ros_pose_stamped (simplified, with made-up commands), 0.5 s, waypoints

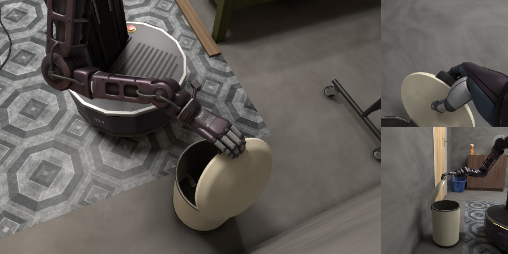R 512 -349 554, 65 -9 -76, 73 -24 65, 48, tips 13 9 105, 18 70 105, 3 70 105, -11 70 102, -23 71 92. Camera 481 -662 1137, -11 47 -87, 93 37 8
pose: {position: {x: 0.5125, y: -0.3488, z: 0.5537}, orientation: {x: 0.747, y: 0.566, z: 0.246, w: 0.246}}
gripper: {position: 0.0483}
thumb: {thumb_x: 0.0127, thumb_y: 0.0090, thumb_z: 0.1049}
index: {index_x: 0.0176, index_y: 0.0698, index_z: 0.1053}
middle: {middle_x: 0.0030, middle_y: 0.0699, middle_z: 0.1055}
ring: {ring_x: -0.0106, ring_y: 0.0702, ring_z: 0.1019}
little: {little_x: -0.0227, little_y: 0.0713, little_z: 0.0922}

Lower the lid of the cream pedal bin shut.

pose: {position: {x: 0.4373, y: -0.2916, z: 0.4722}, orientation: {x: 0.679, y: 0.602, z: 0.281, w: 0.314}}
thumb: {thumb_x: 0.0129, thumb_y: 0.0088, thumb_z: 0.1049}
index: {index_x: 0.0176, index_y: 0.0688, index_z: 0.1053}
middle: {middle_x: 0.0030, middle_y: 0.0692, middle_z: 0.1047}
ring: {ring_x: -0.0105, ring_y: 0.0696, ring_z: 0.1017}
little: {little_x: -0.0226, little_y: 0.0713, little_z: 0.0922}
